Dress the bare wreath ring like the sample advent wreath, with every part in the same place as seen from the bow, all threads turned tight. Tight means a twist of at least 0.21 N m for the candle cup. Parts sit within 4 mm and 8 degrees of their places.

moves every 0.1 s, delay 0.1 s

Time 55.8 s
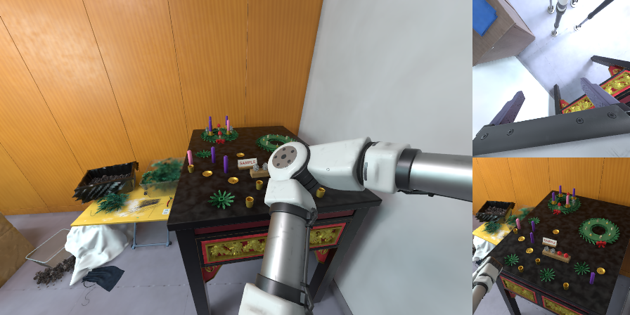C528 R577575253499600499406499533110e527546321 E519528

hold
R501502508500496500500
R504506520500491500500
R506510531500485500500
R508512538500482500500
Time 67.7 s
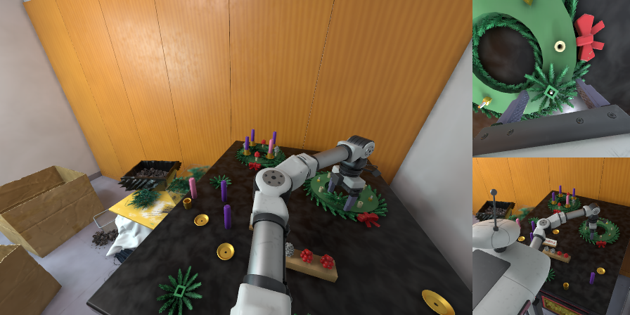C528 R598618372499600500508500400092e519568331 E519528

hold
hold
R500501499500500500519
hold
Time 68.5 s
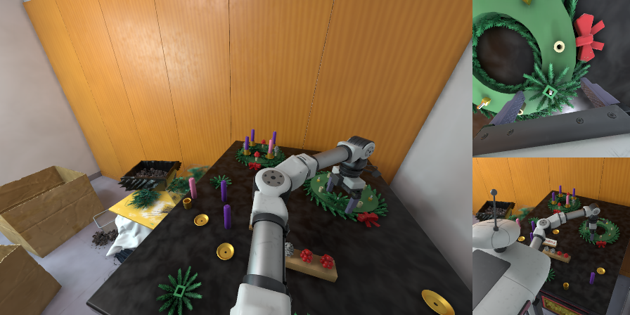C528 R598618372499600500508500400110e518568331 E519528

hold
hold
R500486500
R496473501500500500460
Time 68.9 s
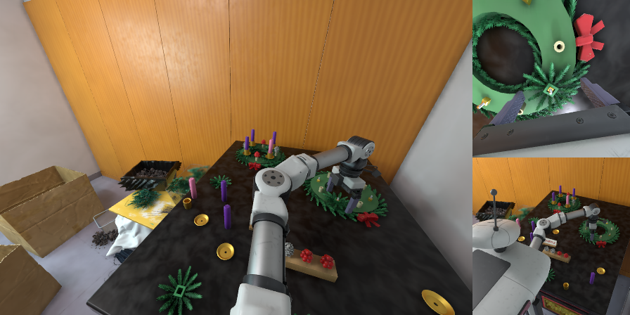C528 R598616372499600500508500400110e518567330 E519528

R481466502
R464470504
R451480506
R445491506500501500500
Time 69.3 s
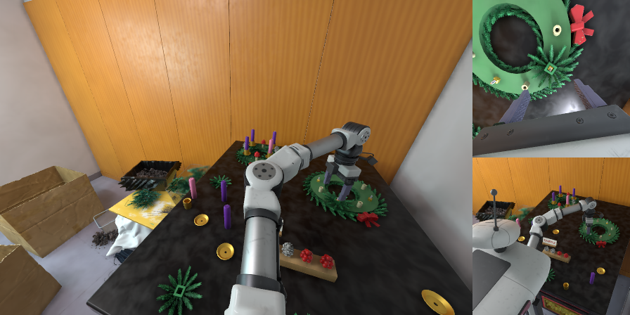C528 R585604374499600500508500400072e508561330 E519528

R443498506
R443499506e449503497
R443500507
R443501507
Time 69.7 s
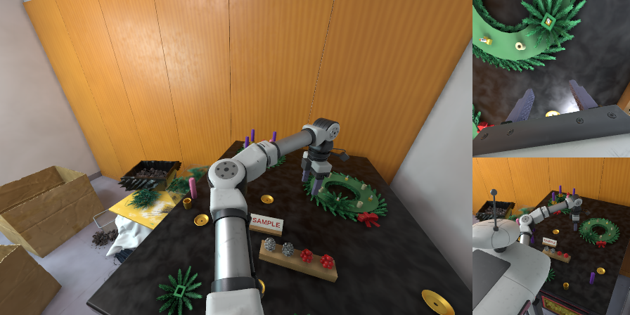C528 R562604376500600500507500400070e486562329 E519528

R443501506
R443502506499501501500
R446508506
R451516506
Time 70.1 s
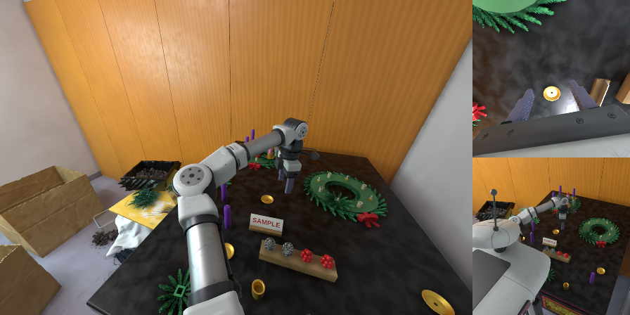C528 R541604379500600500506500400070e473562326 E519528

R466523504
R481524502
R494516501
R498506500
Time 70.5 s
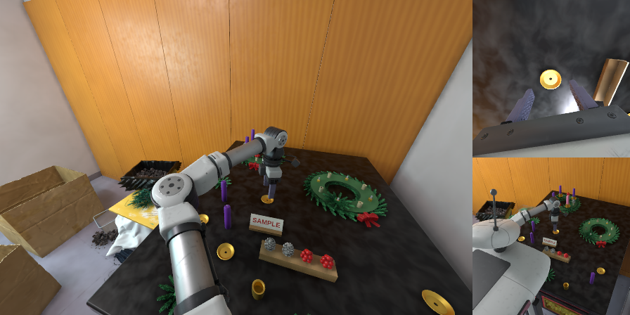C528 R529613380499600499506499400070e461567322 E519528

hold
hold
R502511501
R503521502
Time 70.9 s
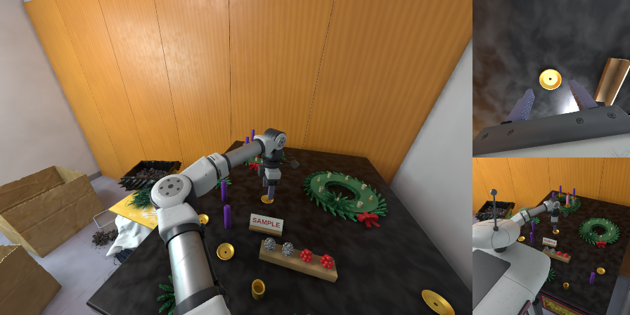C528 R529614380499600499506499400070e461567322 E519528

R502526501
R500523500
R500514500
hold
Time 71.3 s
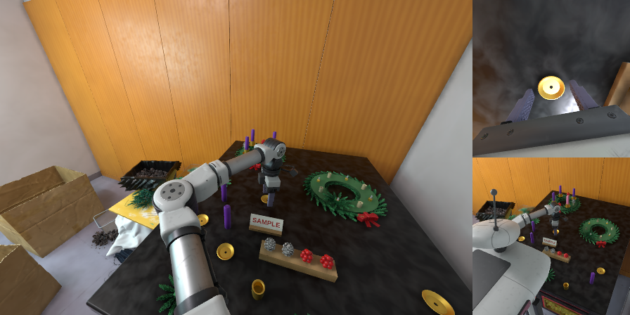C528 R529624380499600499506499400070e461572323 E519528

R500501500
R500500500500500499477
hold
hold
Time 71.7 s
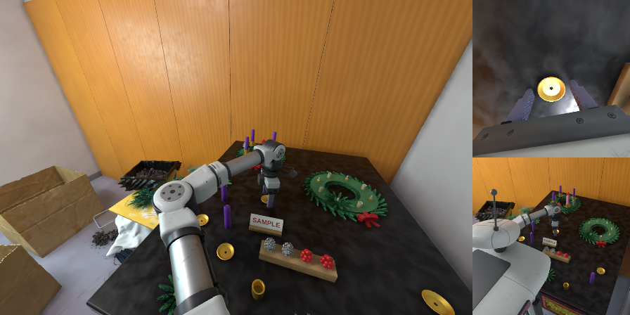C528 R529624380500600499506499400070e460572323 E519528

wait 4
R500500500500500500495
hold
hold
R500487500
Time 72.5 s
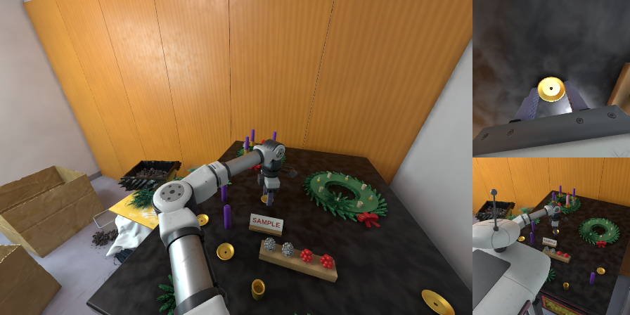C528 R530624380500600499506499400051e460572323 E519528

R503473499
R514461498
R526460497
R540470495
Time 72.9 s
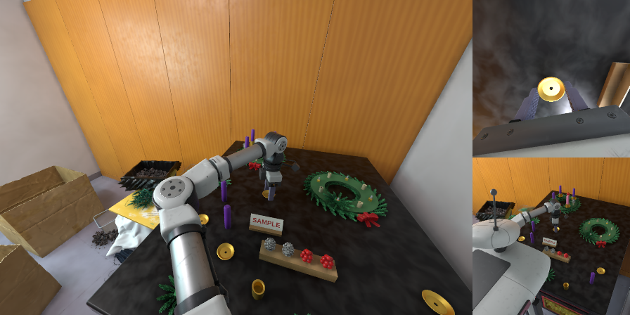C528 R532615380500600499506499400051e463568323 E519528

R550482494
R555493494
R556498494
R556500494
